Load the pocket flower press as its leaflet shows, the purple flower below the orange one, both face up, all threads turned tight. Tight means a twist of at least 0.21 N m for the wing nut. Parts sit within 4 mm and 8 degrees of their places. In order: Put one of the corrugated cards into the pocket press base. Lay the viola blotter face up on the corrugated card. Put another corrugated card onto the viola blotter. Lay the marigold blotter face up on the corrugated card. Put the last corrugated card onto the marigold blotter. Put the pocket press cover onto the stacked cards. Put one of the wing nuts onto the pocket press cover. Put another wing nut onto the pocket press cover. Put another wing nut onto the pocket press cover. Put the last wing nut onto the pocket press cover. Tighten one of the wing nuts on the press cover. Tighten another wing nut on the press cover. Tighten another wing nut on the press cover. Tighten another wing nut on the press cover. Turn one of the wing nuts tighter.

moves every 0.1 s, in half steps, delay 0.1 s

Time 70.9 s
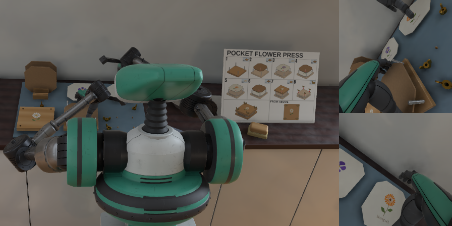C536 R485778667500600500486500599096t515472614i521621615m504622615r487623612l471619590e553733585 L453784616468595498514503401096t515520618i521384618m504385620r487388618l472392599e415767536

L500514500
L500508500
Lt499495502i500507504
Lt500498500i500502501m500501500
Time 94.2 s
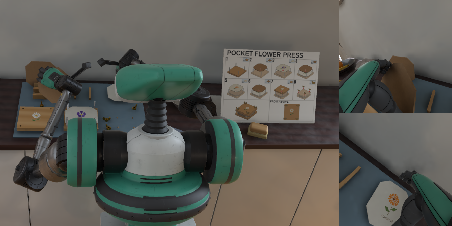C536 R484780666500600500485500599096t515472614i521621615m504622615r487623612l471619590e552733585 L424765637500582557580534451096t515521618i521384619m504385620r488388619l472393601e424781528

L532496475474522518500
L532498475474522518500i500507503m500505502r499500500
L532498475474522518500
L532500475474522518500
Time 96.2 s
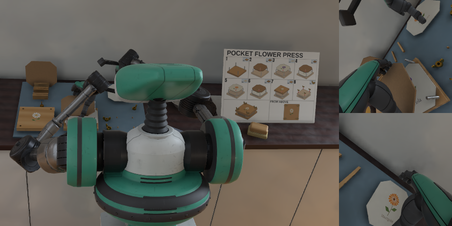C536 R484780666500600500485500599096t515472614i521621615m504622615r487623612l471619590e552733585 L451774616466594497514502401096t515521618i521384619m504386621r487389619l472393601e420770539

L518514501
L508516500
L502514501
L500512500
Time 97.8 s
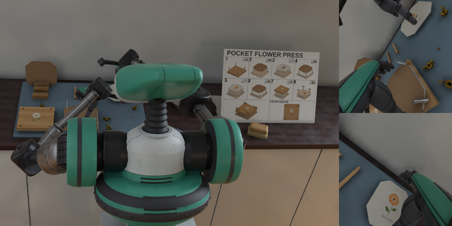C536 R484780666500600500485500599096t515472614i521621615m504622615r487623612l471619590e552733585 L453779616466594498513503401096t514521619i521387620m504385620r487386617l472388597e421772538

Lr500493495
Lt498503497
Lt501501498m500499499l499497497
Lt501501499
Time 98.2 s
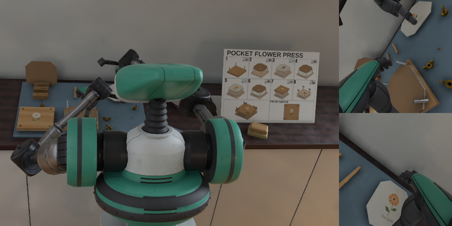C536 R484780666500600500485500599096t515472614i521621615m504622615r487623612l471619590e552733585 L453779616466594498513503401096t513527615i521380615m504379616r487379612l472385594e421772538

hold
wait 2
R506512502 L500484500
R512526503 L500470500
R512530503 L500464500
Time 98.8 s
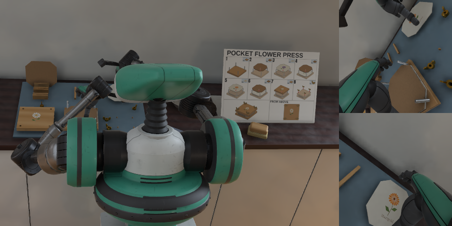C536 R485783667500600500485500599096t515472614i521621615m504622615r487623612l471619590e553735585 L453776616466594498513503401096t515528614i521379615m504379616r487379612l472384594e421771539

R508528502 L499468498
R504524501 L498478499
R502522501
R500514500
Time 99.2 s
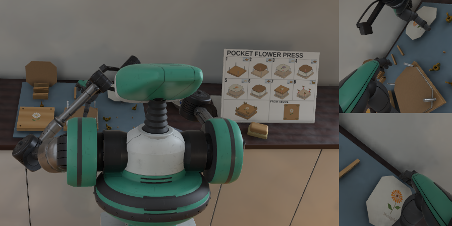C536 R486788667500600500485500599096t515472614i521621615m504622615r487623612l471619590e553737585 L453772616466594498513503401096t515528614i521379615m504379616r487379612l472384594e422769541

hold
hold
Rt500503502i500497502m500497502r500496502l500500501
Rt500505504i500495504m500495504r500494504l501495505 L501500498
Ri500495504l501491508
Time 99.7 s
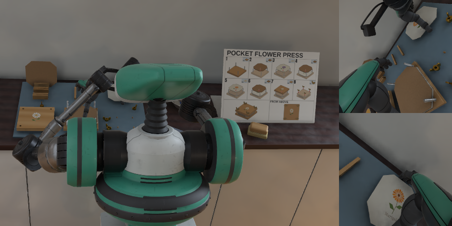C536 R486789667500600500485500599096t515473615i521619616m504620616r487620613l471619590e553738585 L453772616466594498513503401096t515528614i521379615m504379616r487379612l472384594e422769541

Ri500494504m500495504r500496503l500495505
Rt500501500i500496502m500493504r500495503l500496503
Rt500498498m500497500r500495503
Rt500503500i500496501m500497500r500495503l500497502
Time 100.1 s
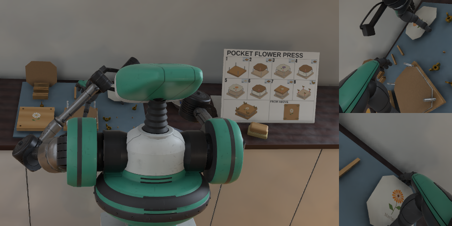C536 R486789667500600500485500599096t515476617i521615619m504619619r487615617l472611598e553737585 L453772616466594498513503401096t515528614i521379615m504379616r487379612l472384594e422769541

Rt500508503i500496502m500496500
Rt500510504i500495502r500499500
Rm500496501r500497501
Rt499508503i500491503m500495502l500498502
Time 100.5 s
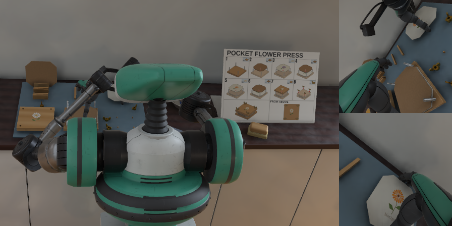C536 R486789667500600500485500599096t516478617i521615619m504617618r487613619l472608600e553738585 L453772616466594498513503401096t515528614i521379615m504379616r487379612l472384594e422770541

Ri500491504
hold
L499498502
L490494506504496495500
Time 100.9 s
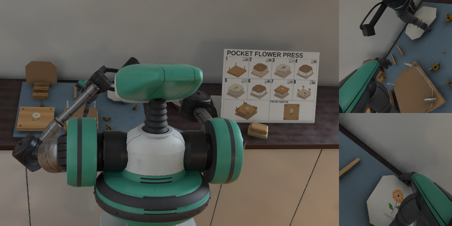C536 R486789667500600500485500599096t515479618i521615619m504617619r487613618l472606601e553738585 L453772616466594498513503401096t515528614i521379615m504379616r487379612l472384594e422770541

L481490509509492490500
L469486514516488486500
Rt497507502m501496501r501496501 L461482520519484482500
L454480523522482479500e483502479
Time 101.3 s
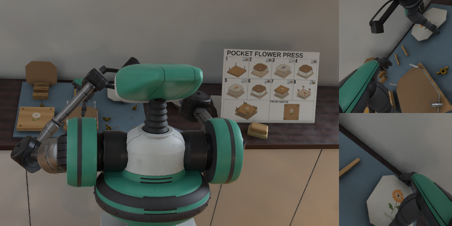C536 R486789667500600501484499599096t516479618i521615619m504616619r487614618l472606601e553738585 L448769619474596504521510403096t515528614i521379615m504379616r487379612l472384594e420770538

L452480522523480477500
L452478522523480477500
R501500498 L454480525523480477500
R501486498 L454480525524480480500
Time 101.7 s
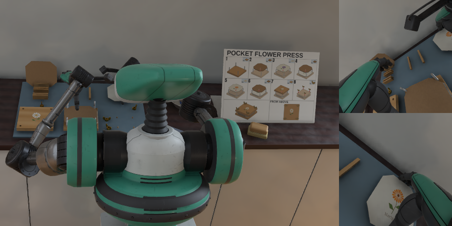C536 R486789667500600501485499599096t515479618i521615619m504616619r488614618l472606601e553738585 L439765624489598517537520409096t515528614i521379615m504379616r487379612l472384594e417772533

R501470498 L454480523524480480500
R496456491t499506502m500499501e507476506 L454478523525480478500
R489450478e511474505 L454480523523480477500
R481442462e515476506 L455482521523480477500
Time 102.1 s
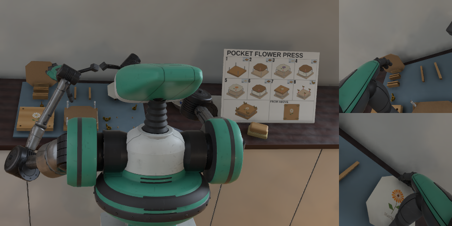C536 R485783666500600500485500599096t515479618i521615620m504615620r488614618l472606601e554735586 L430761629500595532552527419096t515528614i521379615m504379616r487379612l472384594e417773531

R472440445e515478506 L455480521525480478500
R466452428e512484503 L454480523524480480500
R460468419e504490501 L454480523522480479500
R457482414e498496499 L456480523523480477500
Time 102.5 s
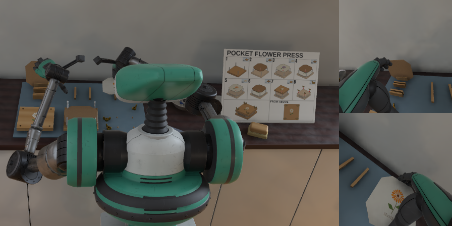C536 R480772655500600500485500599096t515479618i521615620m504615620r488614618l472606601e557731587 L421757635509587548568530433096t515528614i521379615m504379616r487379612l472384594e419776530

R458494412e490500499 L456484523525480478500
R456498411498502499500e484502498 L456482523524480480500
R456500411e476502496 L456480523522480479500
R457504414e473504493 L456480523523480477500
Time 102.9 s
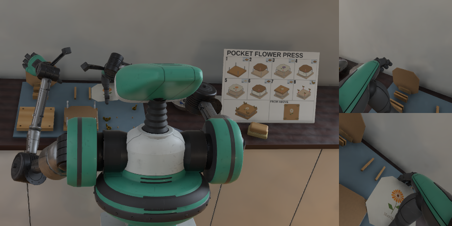C536 R470770637500600500485500599096t515479618i521615620m504615620r488614618l472606601e556730587 L411753641515575564582527449096t515528614i521379615m504379616r487379612l472384594e422778531

R461506421e473492493 L456480523525480478500
R469508438r500495502e479484494 L459482522524480480500
R478506459e485486496 L456482523524478480500
R489504478 L458480524525478478500
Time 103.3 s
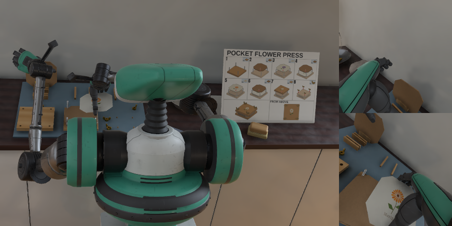C536 R461771619500600500486500599096t515479618i521615620m504615620r488614618l472606601e550728585 L400747647515559580593519468096t515528614i521379615m504379616r487379612l472384594e427778536

R498502493m499500500r500494502 L458482524523480477500
L460482524522480479500
L463482521522482481500
L469486516517486484500
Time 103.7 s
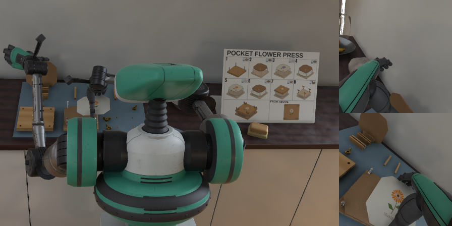C536 R461772617500600499486501599096t515479618i521614620m503615620r487613618l472606601e550728585 L391743653511542590599506485096t515528614i521379615m504379616r487379612l472384594e432777541

L478490513511488489500
L490492506508492494500
L498498501
hold
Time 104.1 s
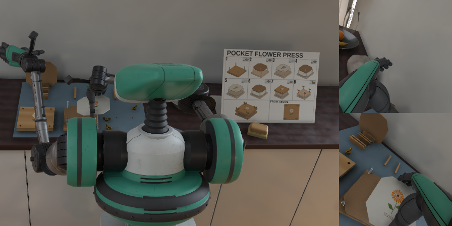C536 R461772617500600499486501599096t515479618i521614620m503615620r487613618l472606601e550728585 L387741655508534594600500492096t515528614i521379615m504379616r487379612l472384594e434776544

hold
R486500498501498504500 L501498498
R472500496501498511500
R462500494500498515500e486496496
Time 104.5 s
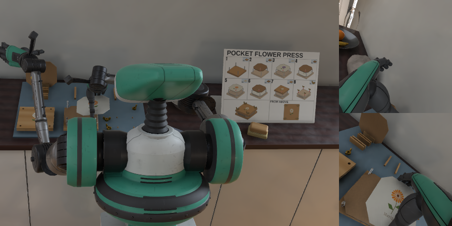C536 R459772617498600500485500599096t515479618i521614620m503615620r487613618l472606601e549729584 L387741655507534594600500492096t515528614i521379615m504379616r487379612l472384594e434776544

R458502493500498516500e486488496
R466504495500498515500i500492503m501500500r501493502e488494497
R476508496501498511500
R488512499
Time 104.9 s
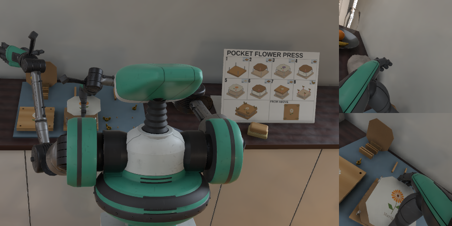C536 R451772616488599499484499599096t515479618i521614620m504615620r487613618l472606601e547728584 L387741655507534594600500492096t515528614i521379615m504379616r487379612l472384594e434776544

R496514499t497506502i500493503m500497501r500495502
R500512500
R500510500
R502510501t498507502r501494502
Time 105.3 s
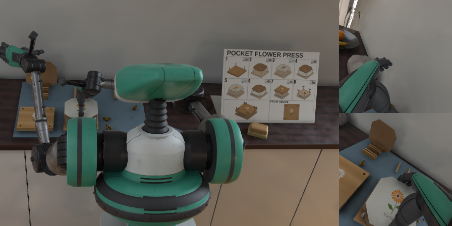C536 R449775616486599500483498599096t515479618i521614620m504614621r487613618l472606601e546729584 L387741655507534594600500492096t515528614i521379615m504379616r487379612l472384594e434776544

R502508499
R500506500
R500502500t499505501i500494502m500499500
hold
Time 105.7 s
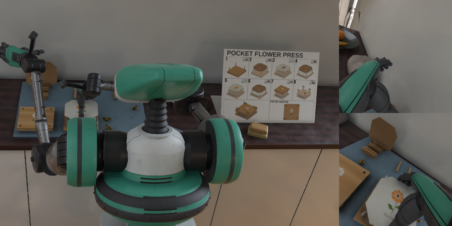C536 R449777616486599500483498599096t515479618i521614620m504614621r488613618l472606601e546730583 L387741655507534594600500492096t515528614i521379615m504379616r487379612l472384594e434776544

Rm500498500
R500500500t498506502
R500512500
R501526498t498507502
